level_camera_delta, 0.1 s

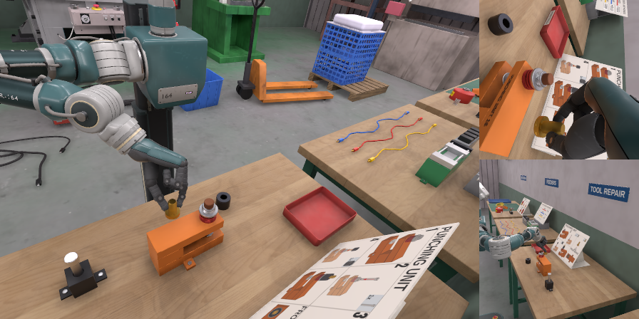R -84 403 353, 23 82 -52, 91 2 42, 5, tips 15 33 124, 16 61 125, 6 45 63, -10 41 56, -22 41 51. Base. Camera 593, 8 61 79, 99 -14 0

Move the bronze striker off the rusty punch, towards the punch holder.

R491536494500504501495t501514496i502487496m500500499r500501499l500500500 B500500500
